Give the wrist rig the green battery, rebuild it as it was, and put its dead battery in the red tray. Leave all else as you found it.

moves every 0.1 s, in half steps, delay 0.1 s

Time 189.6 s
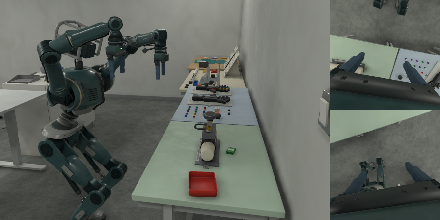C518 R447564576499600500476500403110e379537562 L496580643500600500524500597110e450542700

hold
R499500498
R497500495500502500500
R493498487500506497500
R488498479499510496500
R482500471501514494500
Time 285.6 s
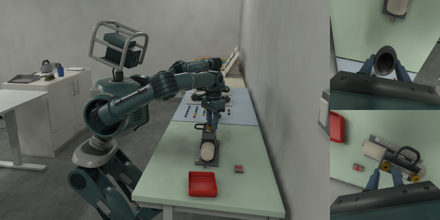C518 R551618549500600501456499590032e500558494 L566613627500600500402500520054e524577686

R507500455
R486500463
R470500475 L498500501
R463500487
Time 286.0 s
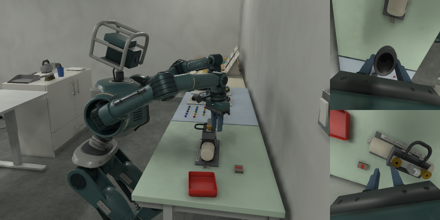C518 R554618542501600501457500590030e498558491 L566610626500600500402500520054e524575685

R465500493
R467500506
R469500522
R480502537
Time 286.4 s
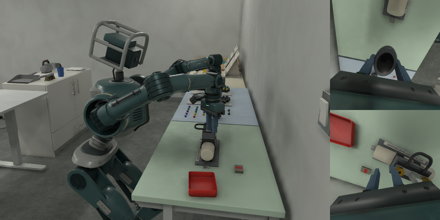C518 R548618539501600499457501590030e495557487 L566610626500600500402500520054e524575685

R495502541
R514500537
R531500530
R539500516
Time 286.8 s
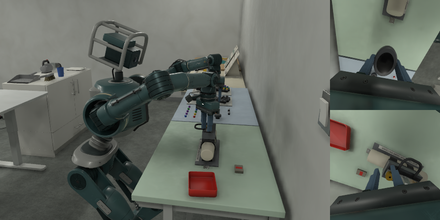C518 R545619545499600499456500590032e496557490 L566610627500600500402500520054e524576685

R535500507
R530500493
R526500479
R519500464
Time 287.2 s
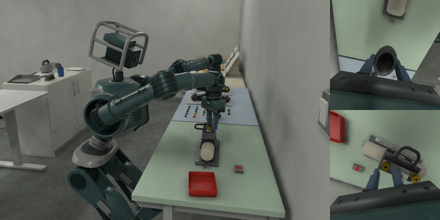C518 R552619549499600501456499590032e500558494 L566610627500600500402500520054e524575686

R506500457
R486502466
R470502475
R462502485
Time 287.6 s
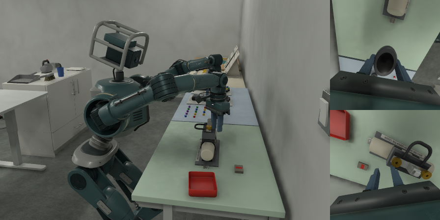C518 R555619542501600501457500590030e499559491 L566610627500600500402500520054e524575685

R465502493
R469502508
R469502522
R477502536
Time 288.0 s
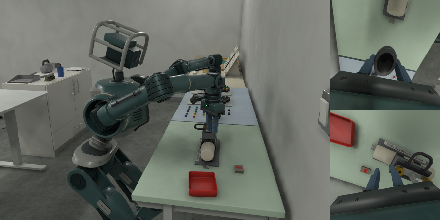C518 R548619539501600499457501590030e495558486 L566610626500600500402500520054e524576685

R493502545e509490523
R510502542
R524500537503494498500
R520500520502456499500
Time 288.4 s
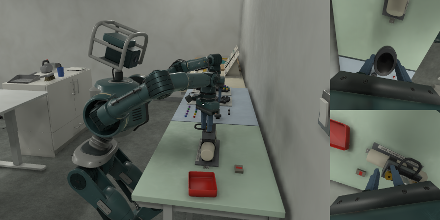C518 R545619546499600499456500590031e496556490 L566610627500600500402500520054e524575685

R505500507500412500500
R500500500500390500500
R500500500500388500500
R500500500500388500500e507520493
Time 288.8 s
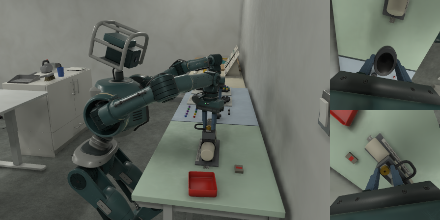C518 R548619548500600500416500555031e500561491 L566610627500600500402500520054e524575686

R500500500500388500500
R500502500498386501500
R500502500497386500500
R499500498500388500500e505514497
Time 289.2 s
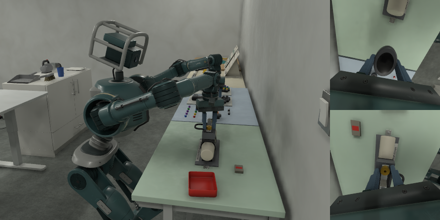C518 R548619548500600500403500475031e501565489 L566610627500600500402500520054e524575685

R499500498500388500500
R500500500498386501500
R500500500498386501500
R500500503500388500500
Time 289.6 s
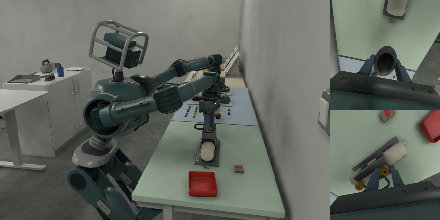C518 R548619548500600500454500411031e503569488 L566610627500600500402500520054e524575685

R500500500500388500500
R500500500497386500500e504512499
R500500500497394500500
R498500501500434500500
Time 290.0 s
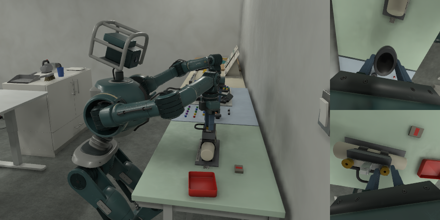C518 R548619548500600500534500406031e504573488 L566610627500600500402500520054e524575685

R500502500500476500500
R502500499500496500500
R500500500
R500500500500500500485
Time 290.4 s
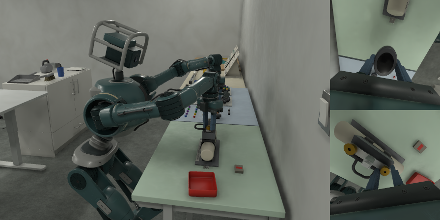C518 R548619548500600500561500420031e504574488 L566610627500600500402500520054e524575685

hold
hold
hold
R500500500500508500500
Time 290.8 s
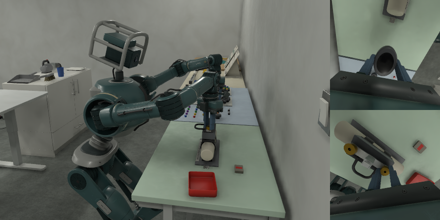C518 R548619548500600500561500421022e504574488 L566610627500600500402500520054e524575685

R500500500500546500492
R500500500500586500500
R500500500500606500500e494482502
R500500500502610499500
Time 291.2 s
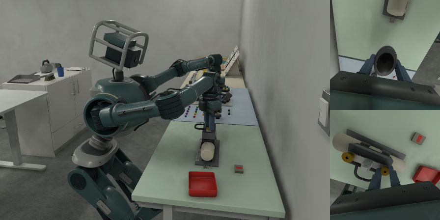C518 R548619548500600500532500405022e504574488 L566610627500600500402500520054e524575685

R500500500502610499500
R500500500502610499500e493482500
R500500500502610499500
R500500500502610499500
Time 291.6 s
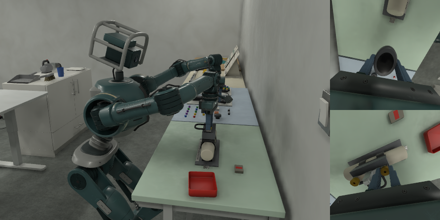C518 R548619548500600499454499411022e503570489 L566610627500600500402500520054e524575685

R500500500502610499500e491478501
R500500500503610498500
R500500500503610498500
R500498500502610499500e489476505
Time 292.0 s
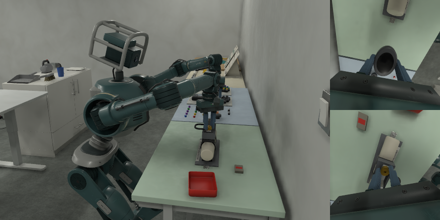C518 R548619548499600500401499483022e501565489 L566610627500600500402500520054e524575685

R500498500502610499500
R501498502500610497500
R501498502500610497500
R501498502502610499500e490474510
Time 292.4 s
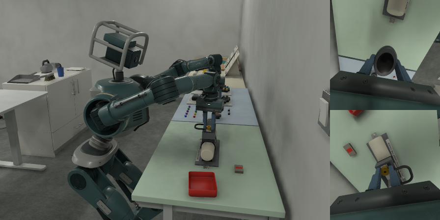C518 R547619548499600500414499551022e500561491 L566610627500600500402500520054e524576685

R501498502500610497500
R501498502500610497500
R501498502502610499500
R500498500502610499500e487470517
